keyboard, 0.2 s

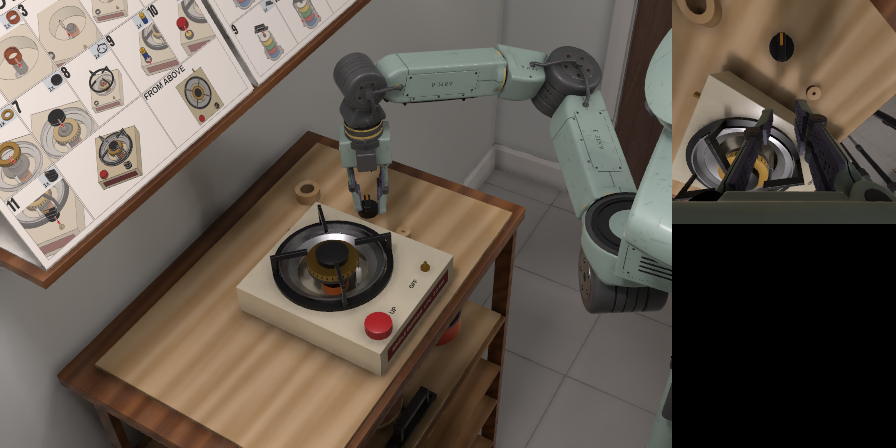R -12 1056 1162, 2 100 -2, 100 -2 3, 28. Base. Camera 1172, -5 69 72, 100 7 0

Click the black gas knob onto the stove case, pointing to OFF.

> a1 f22 w38 q1 j1
